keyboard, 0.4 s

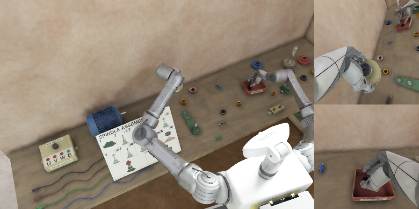R 548 1457 1269, -45 89 4, 10 0 99, 29, tips 15 26 135, 26 71 136, 7 72 136, -11 46 61. L 43 1276 1114, 0 100 0, -39 0 -92, 79, tips 11 -3 134, 25 -99 136, 6 -98 135, -11 -94 131. Camera 1518, -4 80 60, 100 5 0

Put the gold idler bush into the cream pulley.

R> a28 r37 s40 q3 l7 z33 thumb -2 -13 0 index 0 15 0 middle 0 15 0 ring 0 -2 8 L> x15
